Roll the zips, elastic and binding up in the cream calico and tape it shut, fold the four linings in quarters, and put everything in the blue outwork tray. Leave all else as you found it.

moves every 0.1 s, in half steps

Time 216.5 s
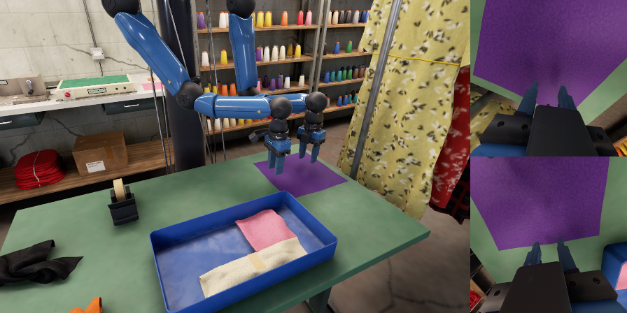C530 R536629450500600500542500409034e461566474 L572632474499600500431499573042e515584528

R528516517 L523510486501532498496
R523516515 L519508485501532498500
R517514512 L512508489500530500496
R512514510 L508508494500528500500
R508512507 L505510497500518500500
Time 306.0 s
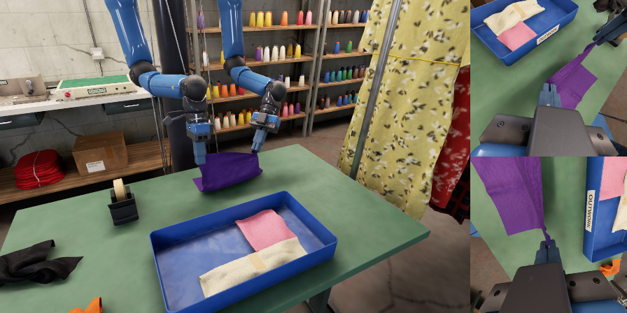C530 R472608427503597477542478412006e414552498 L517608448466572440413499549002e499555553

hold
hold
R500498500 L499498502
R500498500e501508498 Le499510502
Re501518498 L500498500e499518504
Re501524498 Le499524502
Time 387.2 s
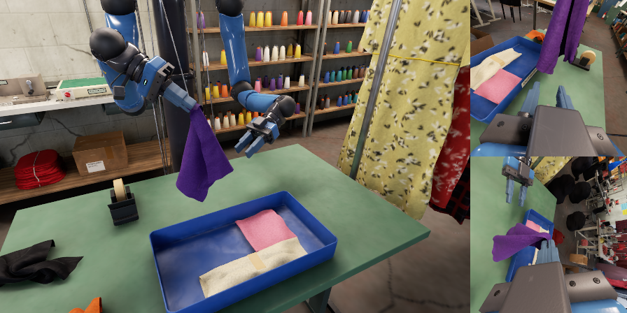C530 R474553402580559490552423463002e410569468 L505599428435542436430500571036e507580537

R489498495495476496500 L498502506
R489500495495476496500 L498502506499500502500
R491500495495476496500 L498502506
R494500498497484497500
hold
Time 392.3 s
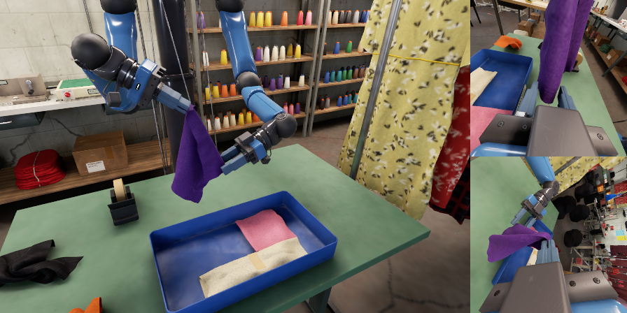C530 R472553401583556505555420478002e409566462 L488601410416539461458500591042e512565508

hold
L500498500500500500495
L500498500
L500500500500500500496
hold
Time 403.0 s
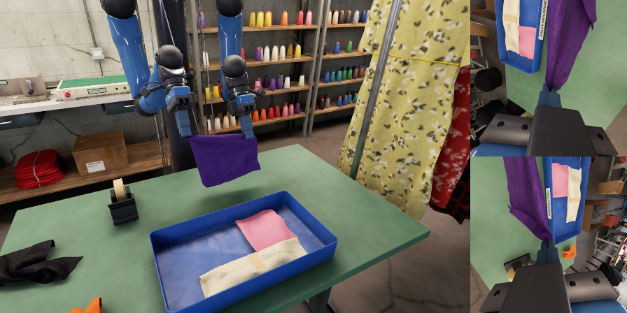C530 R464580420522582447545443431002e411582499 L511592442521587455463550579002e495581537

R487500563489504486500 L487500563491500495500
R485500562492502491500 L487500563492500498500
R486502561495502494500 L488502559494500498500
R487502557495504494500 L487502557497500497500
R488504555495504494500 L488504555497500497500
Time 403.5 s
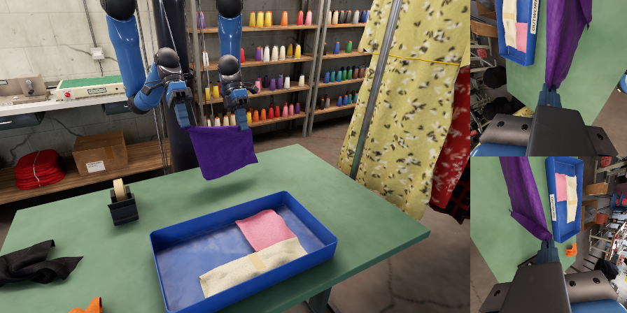C530 R461580437528576441537435434002e398585515 L507592459524583449465556575002e494585557

R486504552495504494500 L488504553496500499500
R486504552495504494500 L486504552494500498500
R487504550493502494500 L487504550495500496500
R486504548493502494500 L486504548495500496500
R487506542495504494500 L487506542
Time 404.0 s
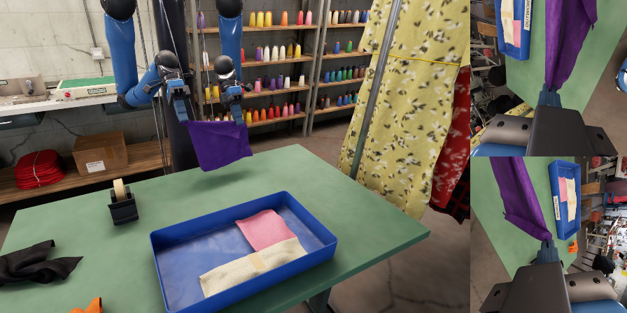C530 R457581452530571436531429436002e383583525 L503593473526580445467560572002e496584575

R493504523 L493504525498500499500
hold
R501500498
hold
hold
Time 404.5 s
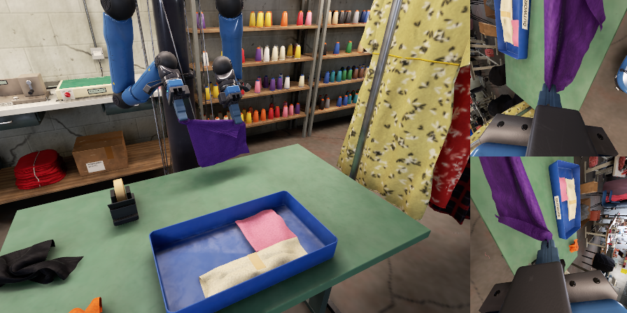C530 R456582454530570435530429437002e379582526 L502594476526579445467561572002e497583580

R500500500 L500500500
R501506498504500501500 L500506500504500501500
R502514494509500505500 L501514498509500505500
R503518489511500505500 L504520493511500505500
R507520483511500505500 L506520487511500505500
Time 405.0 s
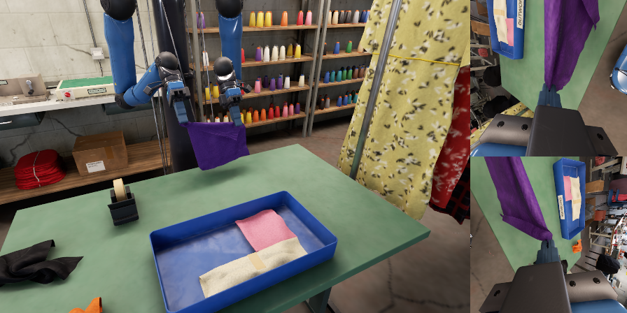C530 R457584453529574439531433433002e383583525 L503597475524583449465556575002e496583577

R508522480511500505500 L507520483511500505500
R511520476511500505500 L509520484511500505500
R513522471509500505500 L511522478510500503500
R518526462505500504500 L515524471508500502500
R523528453506500502500 L518524462506500502500
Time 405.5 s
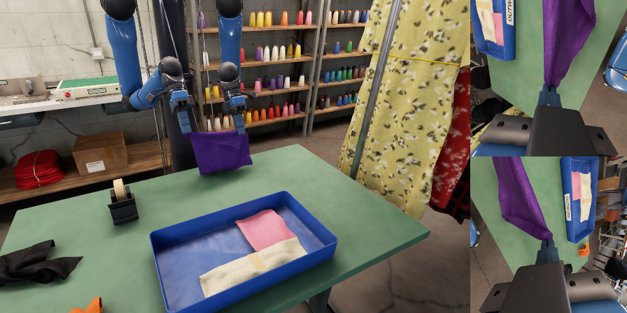C530 R460591446525580446534440427002e392584520 L505603469520588457463548580002e494585567

R524528447506500502500 L521526456504500501500
R524530447506502502500 L520526456506500502500
R523530451503502503500 L518526460505500504500
R518528460503500503500 L516526467505500504500
R514528467506500502500 L514526473506500502500
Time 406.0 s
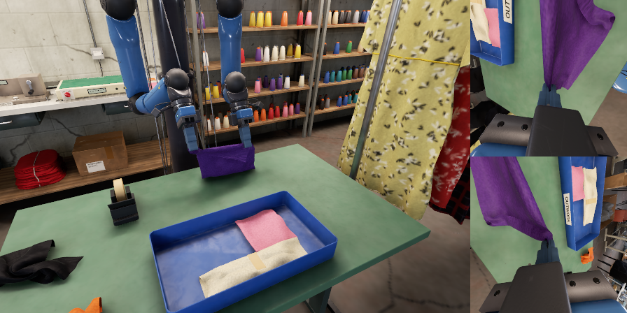C530 R467599432523584450535445424002e401584512 L511610458518591461462542582002e495584556

R513528471506500502500 L511524476504500501500
R512530472505500504500 L511526478504498501500
R511528476505500504500 L510526480506498502500
R511526478506500502500 L508524481505500504500
R508524481504500501500 L507520485505500504500
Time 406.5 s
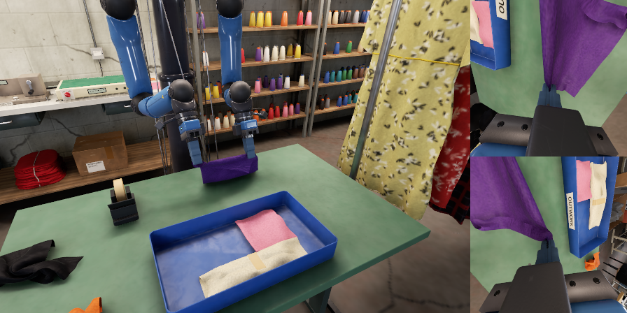C530 R470608424521587455537450421002e406583506 L514618452516593466461538584002e496584549

R507522483503500503500 L506520487506500502500
R507520485505500504500 L506518487506500502500
R506518487506500502500 L505516489506500502500
R505518489506500502500 L505514491505500504500
R505514491506500502500 L504514493505500504500
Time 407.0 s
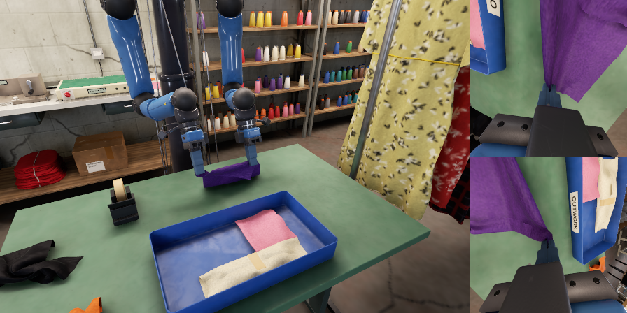C530 R472614420519589459538455419002e410583502 L515623448513595471460532586002e497583543

R502508494 L503508497
hold
L499500502
hold
R501502498499500502500 L500500500
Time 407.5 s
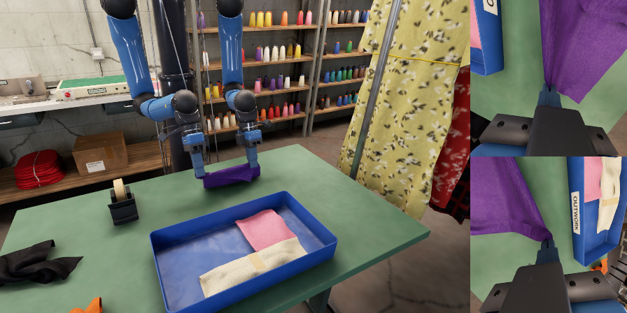C530 R472615420519590461538456418002e410582501 L515624448513595472460531586002e497582542

R506514487501498502500 L502506492503496503500
R512526474505494506500 L505514485507490504500
R516530469505492506500 L505516483508488507500
R516532469505494506500 L505516485507488506500
R513530471505494506500 L506516487507488506500
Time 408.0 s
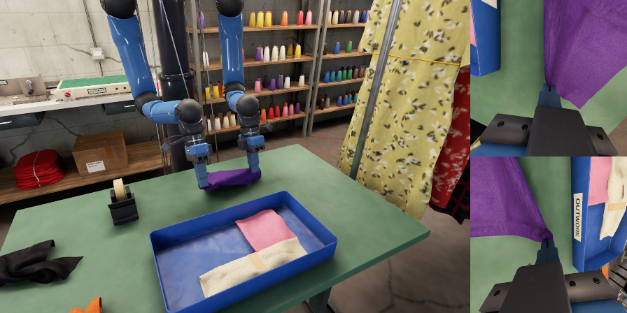C530 R475621413517592465544461419002e415580495 L516627445511597478451524584002e498581536

R513528471503492505500 L503516489507488506500
R514530473505492506500 L501516490507490506500
R516532475507494506500 L501516490507490506500
R516532475507494506500 L502516488507490506500
R516530475507492506500 L503518490509490505500
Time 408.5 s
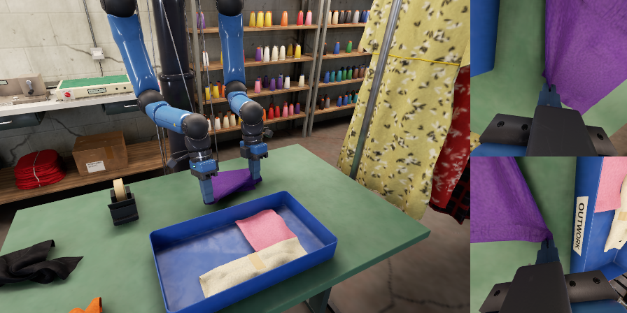C530 R480630406514595471551468420002e421575485 L517632441507599485442516580002e500578529

R516530475507492506500 L502518492509490505500
R515528477507494504510 L500516494507490504510
R510516488503496503506 L499508498503494503506
L500502500
R499500502500500500500
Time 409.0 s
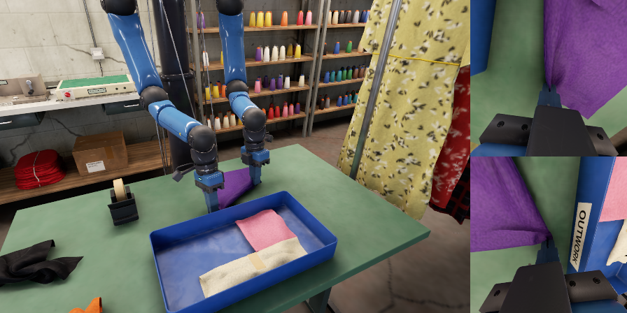C530 R483636401511596475556473422002e427570478 L517636440504600491436510576002e501576524

hold
hold
R500498500500500500506 L498500499500500500507
hold
hold
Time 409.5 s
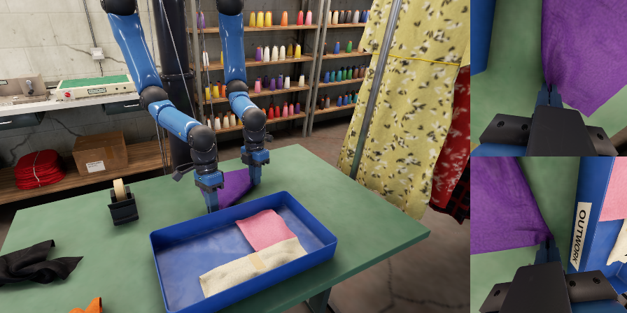C530 R483636401511596476556473421006e427570478 L517636440504599491436510576006e501576524

L500498500
R499498502500500500506 L500498500500500500506
hold
R500498500500500500506 L500498500500500500507
hold
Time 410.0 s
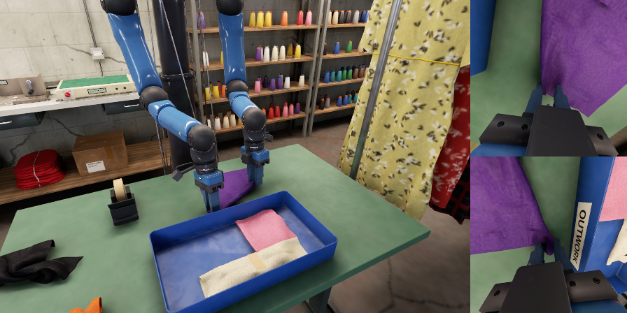C530 R483636401511596476556473421024e427570478 L517635440504600491436510576026e501576524

R500496500 L500496500500500500503
R497488503504502501500 L499488502502502501500
R494480507508504502500 L496480505504506501503
R493468510508504502500 L494470507504508501500
R489460516508504502500 L492462506504508501503
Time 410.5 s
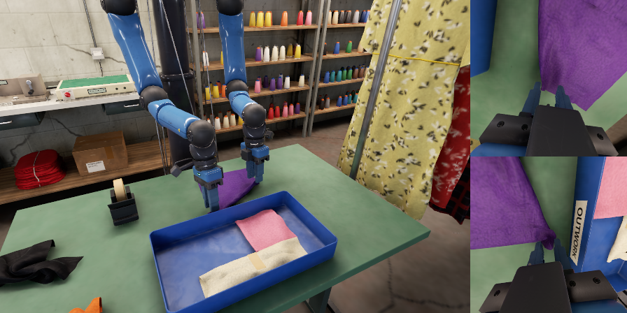C530 R482631403510597479555477419024e427570478 L517631440503600493439508579032e501576523

R486460519510504503500 L489460507504508501500
R485462523510506503500 L489462509506508502507
R482466532511510505500 L486468512506514502500
R479472542515514507500 L483474516506520502508
R474476553515516505500 L477478522508522502500
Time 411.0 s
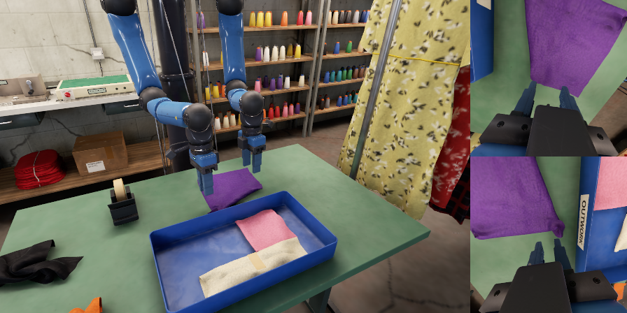C530 R477622411505599489548488413024e425572480 L513622443501600497449503586050e500576523

R470480558515514505500 L477480522508520502500
R480488538510508503500 L485488514504514501500
R494496513
L500500500
hold
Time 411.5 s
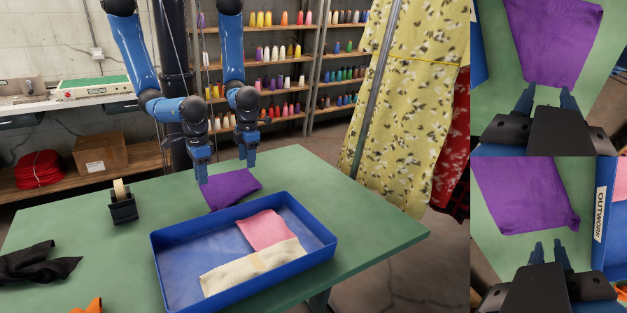C530 R473619419503600495542495410024e423574483 L510619447500600500458500591050e499576524

hold
hold
R507508531502500501497 L499516510500500500511
R517518562503500503495 L500534521500500500521
R520524571 L501542523
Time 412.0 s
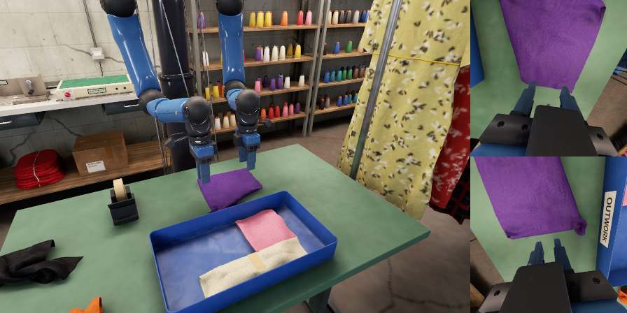C530 R475621425501600497543496410020e422576487 L510623448500600501458500591050e499577526

R520522566502500501495 L502538520500500500532
R516522559504500501495 L502534513
R512522552504500501495 L500532508
R510522545504500501500 L499530504
R506522542504500501500 L499526502
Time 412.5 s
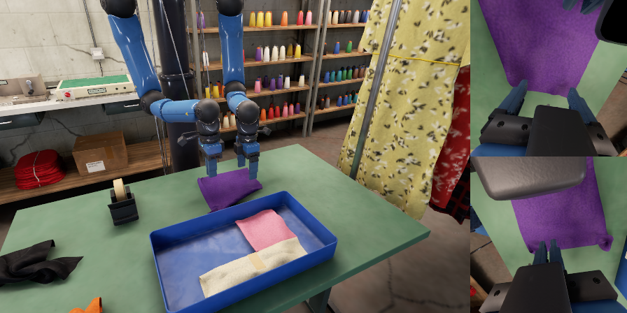C530 R479627441500600499543499410010e420579495 L510633452500600501458499591082e499579530

R502524536 L500524500
R498526533 L500522500
R498526529 L500518500
R499524525502500501503 L500514500
R499522518502500501503 L500510500
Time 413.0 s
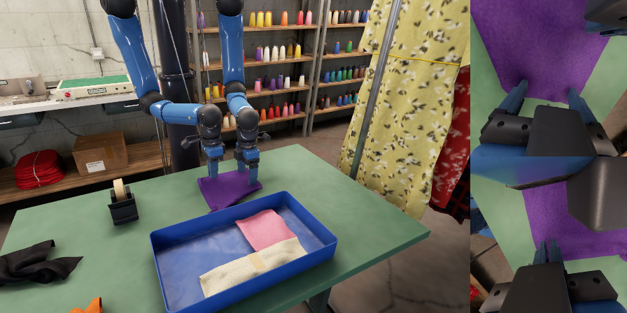C530 R479634449499600500543501410010e417581499 L510638452500600500458500591082e499579530

R498518512500500500503
R496512505500500500503
R494508498500500500496
R492506493
R488506492
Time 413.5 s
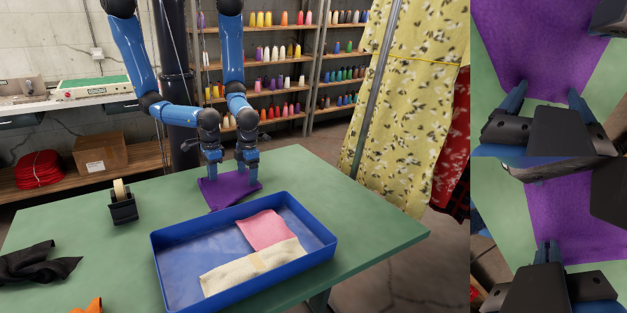C530 R478638450499600500543501410006e416581501 L510638451500600500458500591082e499579531

R485502493
R485500493
R486500492
R484500491
R480500490
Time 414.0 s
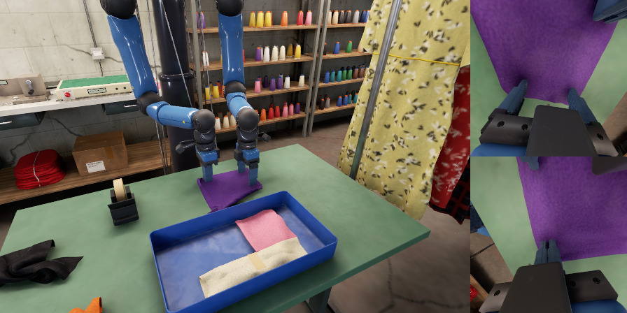C530 R473638448500600500543501410006e414582501 L510638451500600500458500591082e499579531

R480500492
R478500491
R476498489
R475498486
R475500486
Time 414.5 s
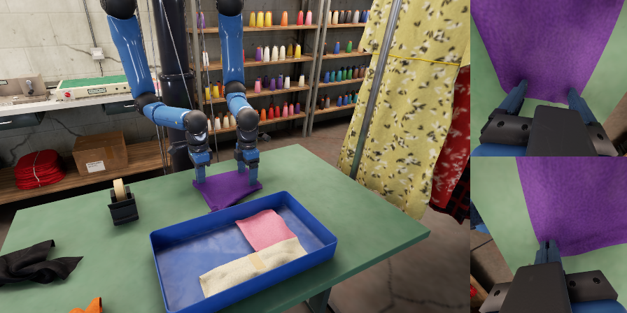C530 R467638445500600500543501410006e411582502 L510638451500600500458500591082e499579531

R473502486
R472500488
R482500490
R495500496
hold
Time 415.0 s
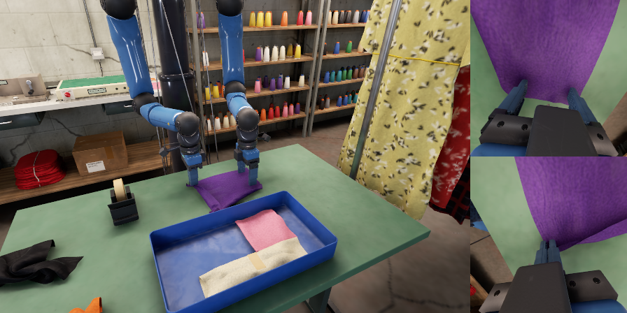C530 R462638443500600500543501410006e409583502 L510638451500600500458500591082e499579531

hold
hold
R492500493
R483500487
R481500486
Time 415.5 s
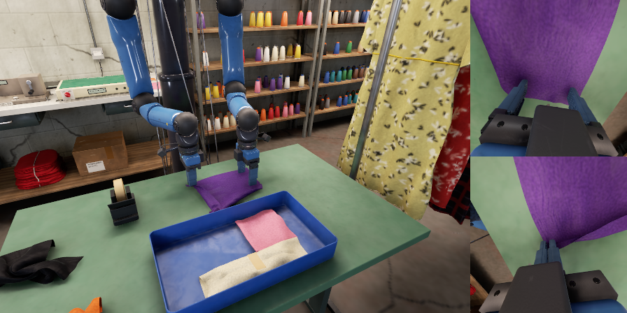C530 R460638442499600500543501410006e409583502 L510638451500600500458500591082e499579531

R481500486
R480500484
R482500484
R482500484
R483498487
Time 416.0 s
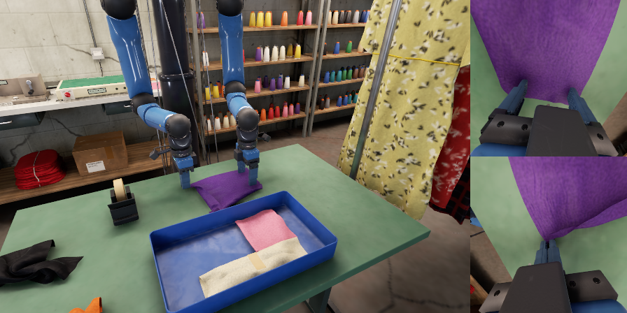C530 R455638438500600500543501410006e408583502 L510638451500600500458500591082e499579531

R494488492
R507478496
R519474499
R527478500500500500508
R536486498
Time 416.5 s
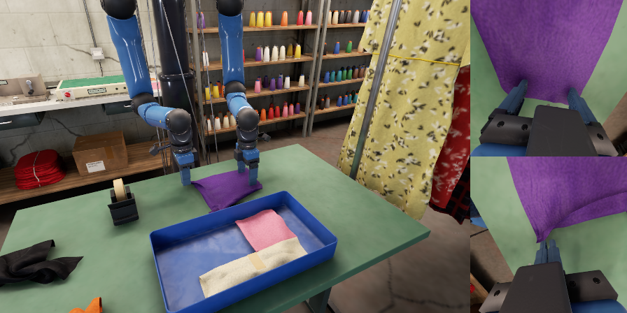C530 R457633436500600500543500410006e409582500 L510638451500600500458500591082e499579531

R546492499500500500516
R559492499
R567494499501500498524
R565494499
R556498500
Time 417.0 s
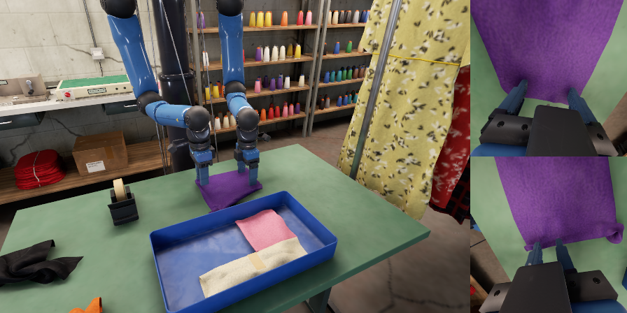C530 R473631436500600500543500410030e418579494 L510638451500600500458500591082e499579531

R544508501500500500500
R533518502
R523524501
R515526498
R501524496
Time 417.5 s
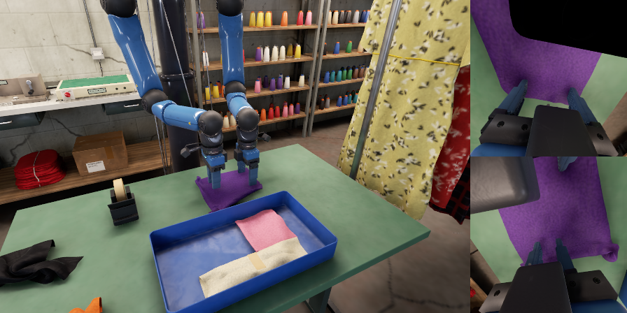C530 R481636436500600500543501410030e423577491 L510638451500600500458500591082e499579531

R489516495
R481508492
R480502490
R481500488
R480500490
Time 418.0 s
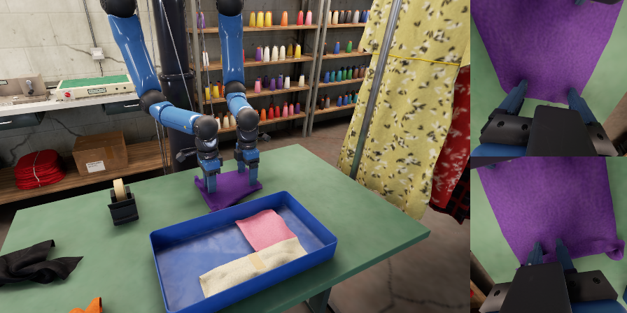C530 R477638434500600500543500410030e421578491 L510638451500600500458500591082e499579531

R480500490
R478500489
R476500489
R476500489
R477500487
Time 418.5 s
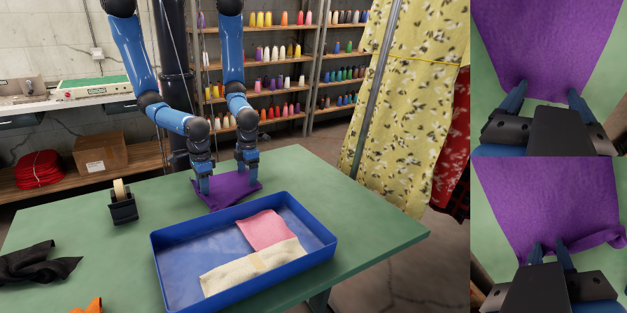C530 R471638431500600500543500410030e418578491 L510638451500600500458500591082e499579531

R477500487
R474500488
R472500488
R473500486
R471500485
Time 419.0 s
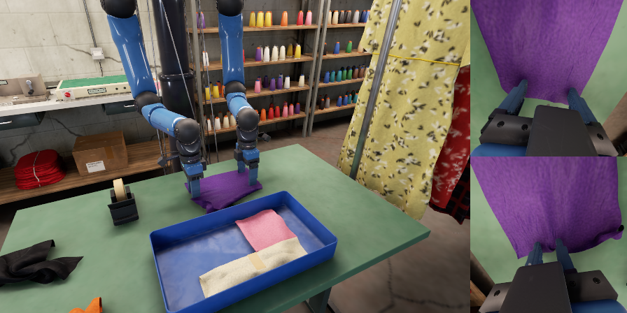C530 R463638428500600500543500410030e415579491 L510638451500600500458500591082e499579531

R471500485
R473498486
R488488490
R507478496
R521476498
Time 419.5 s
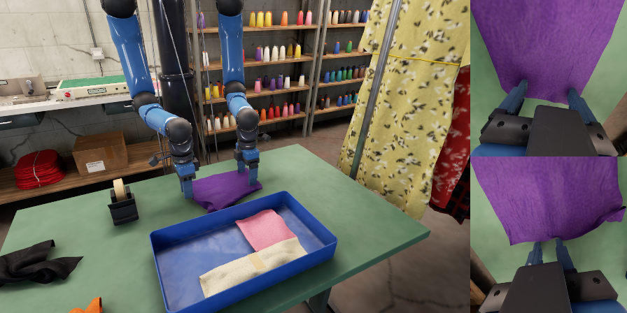C530 R459635425500600500543500410030e414579491 L510638451500600500458500591082e499579531

R530480498
R541486496
R554490493
R569492494
R578492492
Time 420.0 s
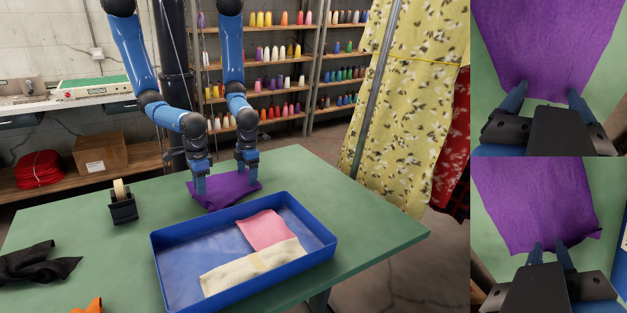C530 R472632424500600500543500410030e422575485 L510638451500600500458500591082e499579531

R573494493
R562498496
R549508498
R535518500
R525524501
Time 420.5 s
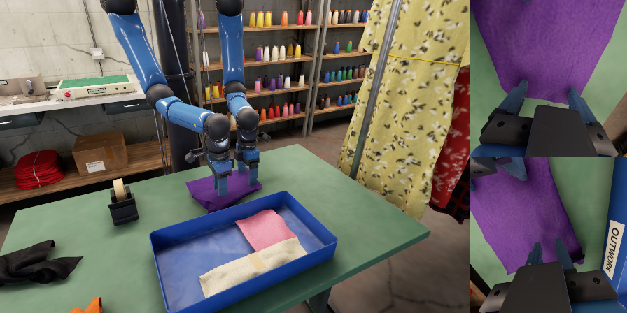C530 R488633423500600501543501410030e432569480 L510638451500600500458500591082e499579531

R517526499
R504524495
R490516491
R483508488
R483502488
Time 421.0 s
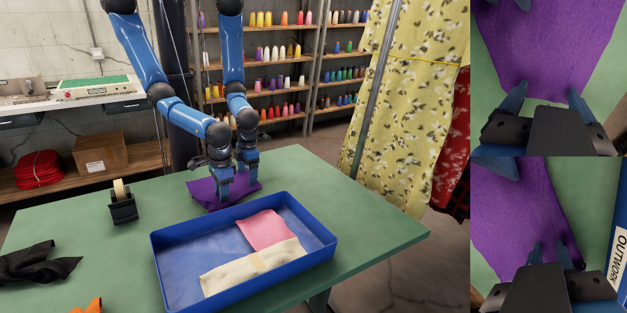C530 R488638421500600501543501410030e433567478 L510638451500600500458500591082e499579531

R483500487
R481500486
R481500486
R481500488
R479500485
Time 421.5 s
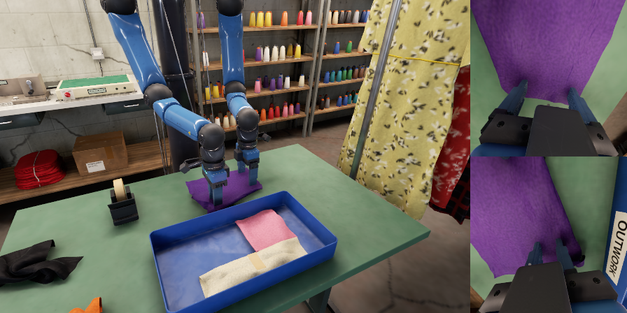C530 R483638418500600500543500410030e431568477 L510638451500600500458500591082e499579531

R479500485
R479500485
R479500485
R477500485
R477502485
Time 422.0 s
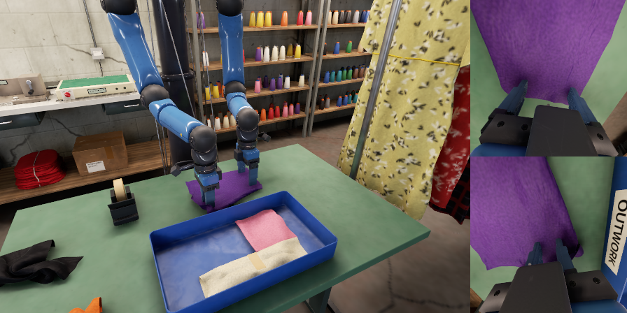C530 R477638414500600500543500410030e428569476 L510638451500600500458500591082e499579531

R475502484
R475500484
R476500482
R474500482
R474500482
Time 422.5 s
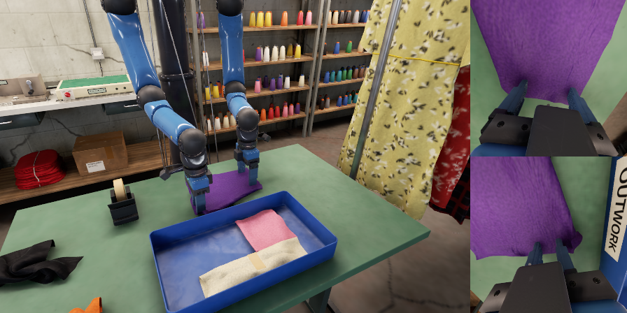C530 R470638409500600500543500410030e425569474 L510638451500600500458500591082e499579531

R476498482
R489488486
R505480491
R512476495
R515476498500500500497
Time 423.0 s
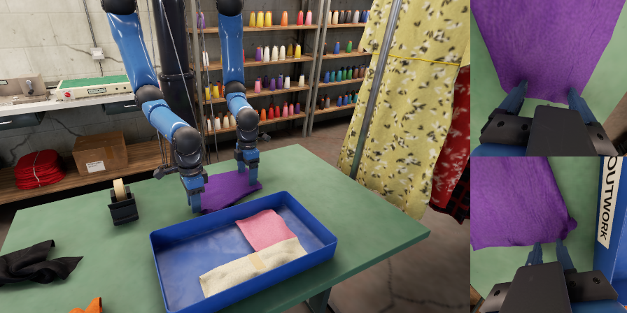C530 R468634406500600500543500410030e425568473 L510638451500600500458500591082e499579531

R519478499
R520482502
R514488502
hold
hold
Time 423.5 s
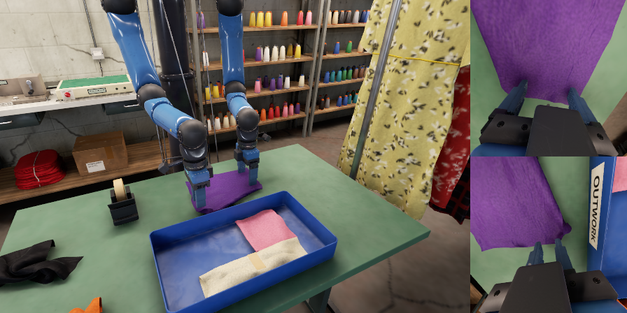C530 R472630406500600500543500410027e427567472 L510638451500600500458500591082e499579531

hold
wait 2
R511492503500500500497
R525484507500500500495
R534482510
R534484512
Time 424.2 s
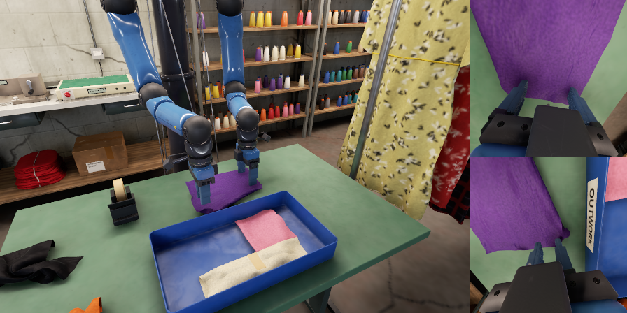C530 R476628408500600500543500409026e429566472 L510638451500600500458500591082e499579531

R522490509
hold
R500500500
hold
hold
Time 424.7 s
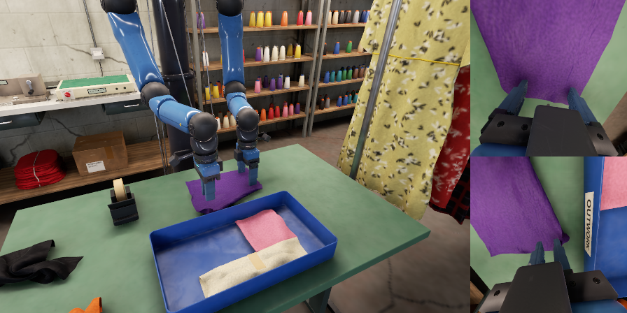C530 R479626409500600500543500410022e430566472 L510638451500600500458500591082e499579531

hold
R486500525 L500490506502500501497
R470500552500500500503 L500478508502500501495
R463502560 L500474508
R466502557500500500504 L498476512
